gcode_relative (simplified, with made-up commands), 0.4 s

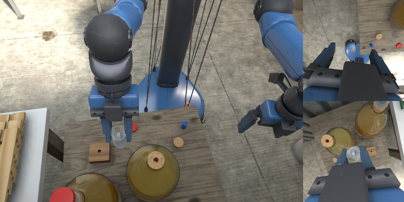R 635 -223 389, 44 3 -90, 7 -100 0, 35. L 577 166 315, 0 0 -100, -10 -99 0, 94. Base. Camera 788 -164 818, -50 3 -87, -2 100 5

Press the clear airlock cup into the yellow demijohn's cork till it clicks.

T1 G91 G1 X27.8 Y61.7 Z49.9 A-0.3 B-0.1 C4.7 S28.9
